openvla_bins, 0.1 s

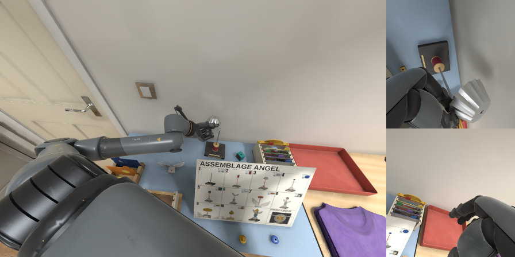R 438 113 255, 0 65 76, 48 -66 57, 96, tips 17 -13 122, 29 106 123, 6 107 125, -18 107 121. L 106 -9 608, 94 -27 22, 0 -64 -77, 0, tips 16 -40 123, 24 -49 124, 6 -45 63, -14 -43 56. Base. Head 29 49. Camera 697, 0 -65 -76

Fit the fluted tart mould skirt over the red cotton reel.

128 128 128 128 128 128 255 128 128 128 128 128 128 128 128 128 128 128 128 131 129 126 137 138 128 0 128 128 128 128 128 128 128 128 128 128 128 128 128 128 128 128 128
